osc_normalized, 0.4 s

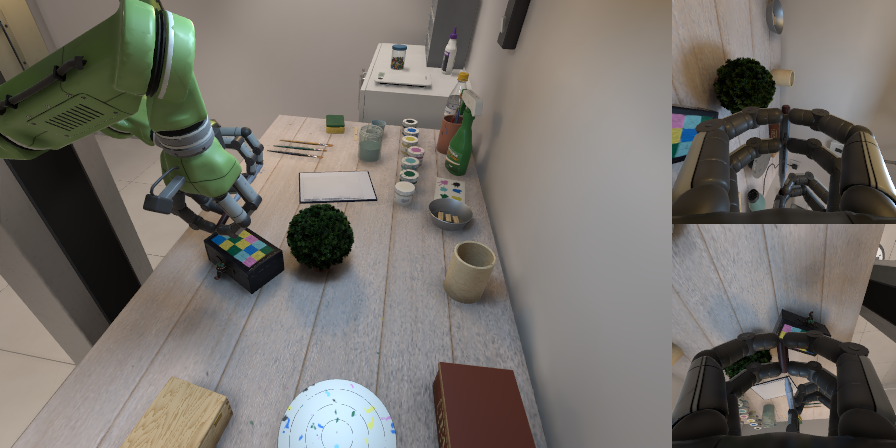R 387 -147 199, 1 20 -98, -99 11 1, 3, tips 19 -12 129, 18 7 130, -18 10 131, -18 -10 129. L 395 -11 209, 93 0 -36, 36 0 93, 4, tips 18 11 130, 18 -9 129, -18 -10 129, -18 11 130. Camera 619 -521 533, -13 77 -63, 98 18 2

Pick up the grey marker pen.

[-0.005, 0.108, -0.012, 0.000, 0.000, 0.000, 1.00, 0.000, 0.000, 0.000, 0.000, 0.000, 0.000, 0.000, 0.000, 0.000, 0.000, 0.000, 0.000, 0.000, 0.000, 0.000, 0.000, 0.000, 0.000, 1.00, 0.000, 0.000, 0.000, 0.000, 0.000, 0.000, 0.000, 0.000, 0.000, 0.000, -0.007, -0.003]
